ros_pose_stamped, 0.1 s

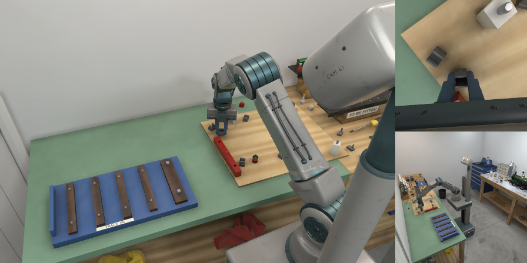R 641 -6 31, 0 0 -100, -49 -87 0, 20. Camera -251 472 846, 72 -30 -63, -40 -92 -1
pose: {position: {x: 0.6407, y: -0.0065, z: 0.0307}, orientation: {x: 0.967, y: -0.253, z: 0.001, w: 0.001}}
gripper: {position: 0.0196}

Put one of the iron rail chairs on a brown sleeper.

pose: {position: {x: 0.6348, y: 0.0174, z: 0.0616}, orientation: {x: 0.973, y: -0.232, z: 0.001, w: 0.001}}
gripper: {position: 0.0000}
